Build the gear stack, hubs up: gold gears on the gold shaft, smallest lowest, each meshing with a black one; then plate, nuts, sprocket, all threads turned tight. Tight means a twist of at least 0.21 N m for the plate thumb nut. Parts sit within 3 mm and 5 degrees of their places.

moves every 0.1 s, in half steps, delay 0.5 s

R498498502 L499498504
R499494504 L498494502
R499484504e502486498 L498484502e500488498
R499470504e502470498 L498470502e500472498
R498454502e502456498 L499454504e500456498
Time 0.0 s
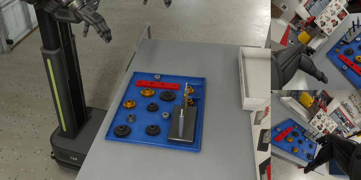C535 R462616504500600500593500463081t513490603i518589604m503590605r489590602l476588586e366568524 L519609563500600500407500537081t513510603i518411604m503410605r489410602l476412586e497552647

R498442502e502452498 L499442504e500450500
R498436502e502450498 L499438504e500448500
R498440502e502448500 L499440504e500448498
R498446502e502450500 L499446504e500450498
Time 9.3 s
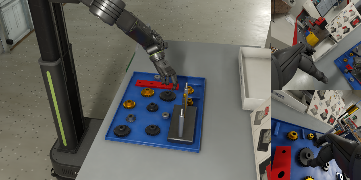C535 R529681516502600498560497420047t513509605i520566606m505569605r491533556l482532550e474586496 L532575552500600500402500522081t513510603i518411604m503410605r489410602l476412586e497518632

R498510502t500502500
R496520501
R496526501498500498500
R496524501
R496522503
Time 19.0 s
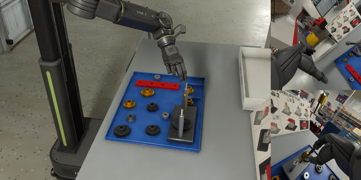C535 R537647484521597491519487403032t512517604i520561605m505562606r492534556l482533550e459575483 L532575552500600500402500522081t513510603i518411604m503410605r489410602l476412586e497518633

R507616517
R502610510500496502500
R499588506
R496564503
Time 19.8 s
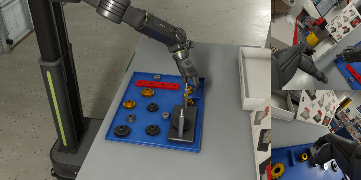C535 R549675503501600497545497411032t512517604i520561605m505562606r492534556l482533550e479587501 L532575552500600500402500522081t513510603i518411604m503410605r489410602l476412586e497517632

R498510502t500498500i500502500m501501499
R498522502
R498528502m500501500
R498526500
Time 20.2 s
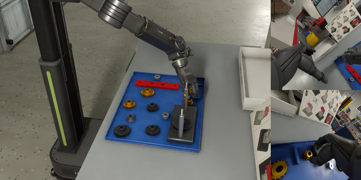C535 R549682503501600497545496411032t512517604i520561605m505562606r492534556l482533550e479593505 L532575552500600500402500522081t513510603i518411604m503410605r489410602l476412586e497517632

R498522502500500498500
R496518503
R496510503
hold
R498500502
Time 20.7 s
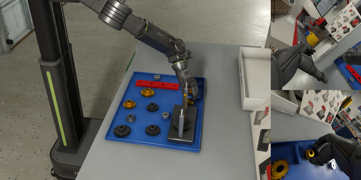C535 R549685502501600497545496411035t512516604i520563605m506563605r492534556l482533550e479596507 L532575552500600500402500522081t513510603i518411604m503410605r489410602l476412586e497517632

hold
hold
Rt500502500i500497500m500497500
Rt500508500i500492500m500491500
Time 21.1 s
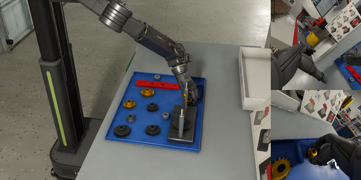C535 R549689502502600497545496411035t512516604i520563605m505563605r492534556l482533550e479599508 L532575552500600500402500522081t513510603i518411604m503410605r489410602l476412586e497517632

Rt500504500i500495500m500496500
Rt501506499m500498499r500500499l501500499
Rt500500501i500498500m500498500r499500500l501500500
Rt500503500i500495500m500495500
hold
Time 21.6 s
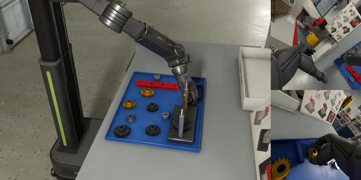C535 R549689502502600497545496411033t512517604i520562605m505562605r492534556l482533550e479599509 L532575552500600500402500522081t513510603i518411604m503410605r489410602l476412586e497517632

Rt500505500i500498500m500498500
Rt500504499i500498499m500498499
Rt501510498i499496499m500496498r500500498l500500498
Rt502515496i499493498m500493497
Rt501515496r500500497l501500498
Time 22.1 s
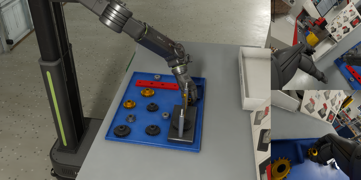C535 R549689502502600497545496411021t513522604i520555605m505555605r491534556l482533550e479599509 L532575552500600500402500522081t513510603i518411604m503410605r489410602l476412586e497517632

Rt501515495i499492497m500492497l501500498
Rr500500498
Ri499492498r500500498l500500498
Rr500500498l500500498
hold
Rr500500498l500501498
R498496502
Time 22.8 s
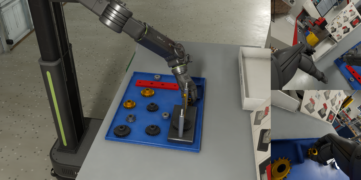C535 R549689502502600497545496411018t513524604i520554605m505554605r491534553l483533547e479599509 L532575552500600500402500522081t513510603i518411604m503410605r489410602l476412586e497517632

R498486502
R498472502r500501498l500501499
R496452503e503466477
R496432501
R496412503
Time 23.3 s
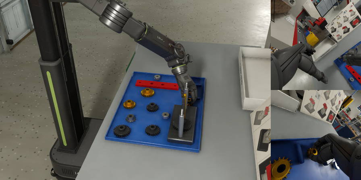C535 R549689502502600497545496411018t513524604i520554605m505554605r491534550l482533545e479599509 L532575552500600500402500522081t513510603i518411604m503410605r489410602l476412586e497517632

R500398500500502500500
R509392491500506500500
R515392479500512502500e500442484
R514394457500522502500e500446488
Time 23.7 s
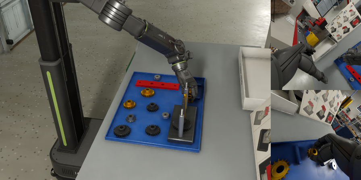C535 R549684503502600497545496411018t513524604i520554605m505554605r492534548l482535543e479596506 L532575552500600500402500522081t513510603i518411604m503410605r489410602l476412586e497518632

R505402439500534502500e496452488
R484428424500544500500e492458487
R465456418500550500500e495462491
R449484421500550500500e495476491
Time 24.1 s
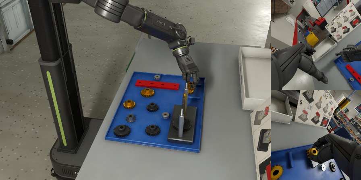C535 R550666501503600496543496410018t513524604i520554605m505554605r492534548l482535543e477586499 L532575552500600500402500522081t513510603i518411604m503410605r489410602l476412586e497518632

R444502428500548500500e490492489
R453520447498536500500
R468528466498524500500
R484520486
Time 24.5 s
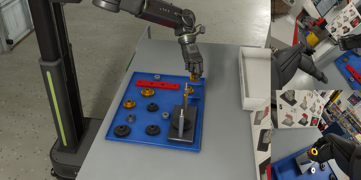C535 R549651490502600497522497403018t513524604i520554605m505554605r492534548l482535543e476576496 L532575552500600500402500522081t513510603i518411604m503410605r489410602l476412586e497518632

R491508497
hold
Rt502515496r500501499
hold
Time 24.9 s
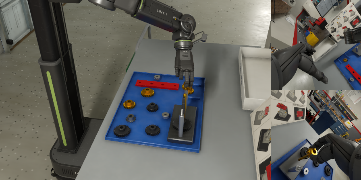C535 R541652477501600497496497400017t513524604i520554605m505554605r492534548l482535543e474573494 L532575552500600500402500522081t513510603i518411604m503410605r489410602l476412586e497518632

R498498502
R499508504
R499520506
R499528506500500498500
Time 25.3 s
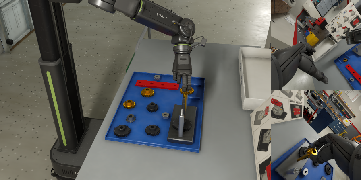C535 R540654476501600496492496400017t513524604i520554605m505554605r492535548l482535543e474575494 L532575552500600500402500522081t513510603i518411604m503410605r489410602l476412586e497518633

R499532504497500494500
R497532505494500485500
R493532505490500475500
R491532505487500468500
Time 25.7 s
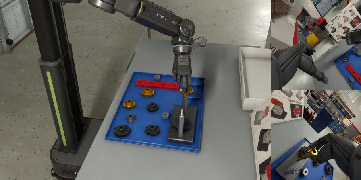C535 R540655476501600496492496400018t513524604i520554605m505554605r492535547l482535543e474576494 L532575552500600500402500522081t513510603i518411604m503410605r489410602l476412586e497518632

R491534505486498464500
R491534505486498462500
R491534505486498464500
R493542505489498471500e488550502
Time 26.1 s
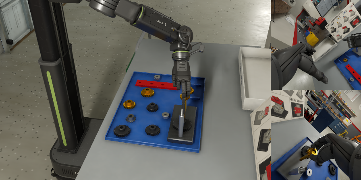C535 R540662476506600494492494400017t513524604i520554605m505554605r492535547l482535543e474579495 L532575552500600500402500522081t513510603i518411604m503410605r489410602l476412586e497518632

R495550505493500483500e489558510
R497552505
R497548505497502496500
R497536505498504498500
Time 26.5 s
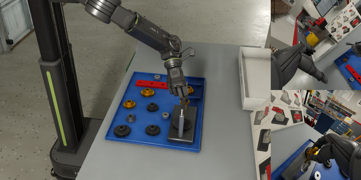C535 R539668476528595485491487401017t514524604i520554606m505554605r492535547l482535543e471583492 L532575552500600500402500522081t513510603i518411604m503410605r489410602l476412586e497518633

R497522505500508498500
R499512504500510500500
R499510504500510500500t500514496i498491497r500501500
R499508504500510500500
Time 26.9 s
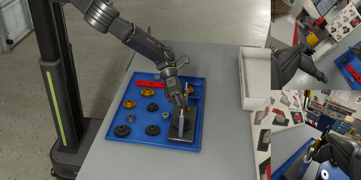C535 R539677476537591482489485402017t514524604i520554606m505554605r492535547l482535543e469591493 L532575552500600500402500522081t513510603i518411604m503410605r489410602l476412586e497518632

R499508504500510500500
hold
hold
hold
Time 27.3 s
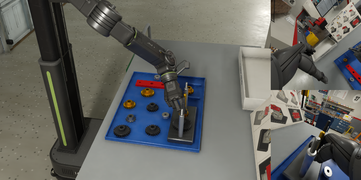C535 R539681476537591480485485402017t514525604i520554606m505554605r492535547l482535543e471596497 L532575552500600500402500522081t513510603i518411604m503410605r489410602l476412586e497518633

hold
Rt500507498i499495499m500496499
Rt499500500i500499500m500499500
Rt500499500i500501500m500501500
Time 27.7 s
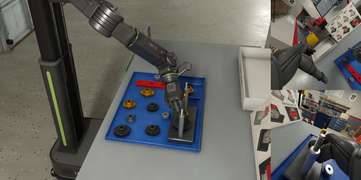C535 R539683476536591478480485403017t514525604i520555606m505554605r492536547l482535543e472598499 L532575552500600500402500522081t513510603i518411604m503410605r489410602l476412586e497518632

Rt500498500i500501500m500501500
R498498502t500498500i500502500m500502500
Rt500497500i500503500m500502500
Rt500495500i500506500m500506500r500498502l500500501
Rt499496500i500504499m500504500r500498503l501498503
Rt499497500r500498505l501498504
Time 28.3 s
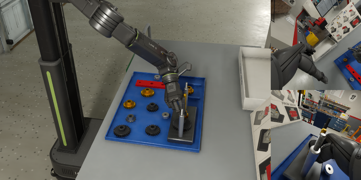C535 R539683477536591478480485403020t514523605i520556606m505556605r492536547l482535543e472598499 L532575552500600500402500522081t513510603i518411604m503410605r489410602l476412586e497518632

Rr500499504l500499502
Rl500500502
Rr500500502
R490488504r500500502
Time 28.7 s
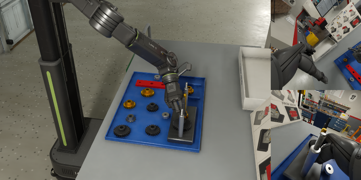C535 R539683477536591478480485403027t514520605i520560606m505559605r492536547l482535543e472598499 L532575552500600500402500522081t513510603i518411604m503410605r489410602l476412586e497518632

R479474505l500500501
R457464507r500500502l500500501
R428462507501498504500l500500501e459462448
R403468499504494510500l500500501e442458438
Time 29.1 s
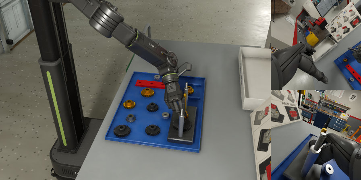C535 R539683477536591478480485403032t513517605i520562605m505561605r492534553l482533547e472598499 L532575552500600500402500522081t513510603i518411604m503410605r489410602l476412586e497518632

R384480486505490517500l501500501e427458436
R376490473508484525500e416462438
R377496464511480529500e412462445
R377500462511480533500e405468452
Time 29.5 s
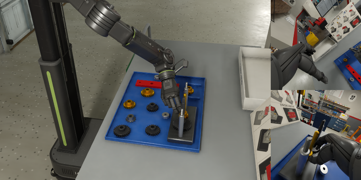C535 R534679477536591478480485403032t513517605i520562605m505561605r492533555l482533549e469595495 L532575552500600500402500522081t513510603i518411604m503410605r489410602l476412586e497518632

R375502463511480533500e392478458
R379502464511480533500
R385504465511480531500
R409514472508484525500
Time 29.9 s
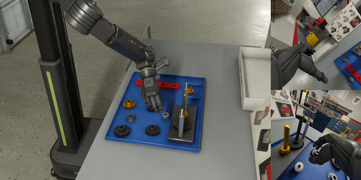C535 R514676474527595483489486402032t513517605i520562605m505561605r492534556l482533550e457588483 L532575552500600500402500522081t513510603i518411604m503410605r489410602l476412586e497518632

R441528483504490516500e463506496
R470530492503494508500e492514501
hold
R496504501
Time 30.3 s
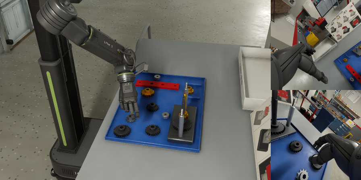C535 R491676467509599493504492400032t513517605i520562605m505561605r492534556l483533550e438583475 L532575552500600500402500522081t513510603i518411604m503410605r489410602l476412586e497518633

hold
R496498503
hold
R498506502t500498500i500501500m500502500
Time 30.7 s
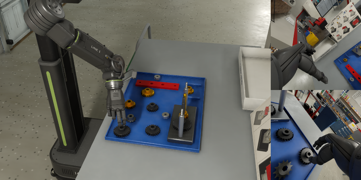C535 R481681464500600496511496401032t513517605i520562605m505561605r492534556l483533550e429582474 L532575552500600500402500522081t513510603i518411604m503410605r489410602l476412586e497518633

R500518502
R500526502
R498528500
R496524503
